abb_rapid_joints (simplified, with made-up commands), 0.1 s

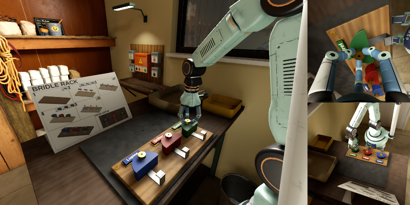R joints 10 -2 121 3 49 -155, 347 -62 91, 0 0 -100, -80 61 0, 21, tips 0 -18 146, 16 9 146, -17 10 146. Torso joints 132. Base. Camera -48 410 446, 75 -52 -41, -56 -83 0
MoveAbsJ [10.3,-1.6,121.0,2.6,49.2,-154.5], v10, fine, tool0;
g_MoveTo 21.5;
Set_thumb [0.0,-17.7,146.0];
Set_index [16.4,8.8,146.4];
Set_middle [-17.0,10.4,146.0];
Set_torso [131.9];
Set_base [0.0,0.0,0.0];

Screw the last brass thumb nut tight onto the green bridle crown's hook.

MoveAbsJ [10.3,-1.8,121.2,2.8,49.2,-126.8], v10, fine, tool0;
g_MoveTo 7.0;
Set_thumb [0.0,-10.0,142.5];
Set_index [5.1,3.6,141.5];
Set_middle [-7.6,4.0,141.4];
Set_base [0.0,0.1,0.0];
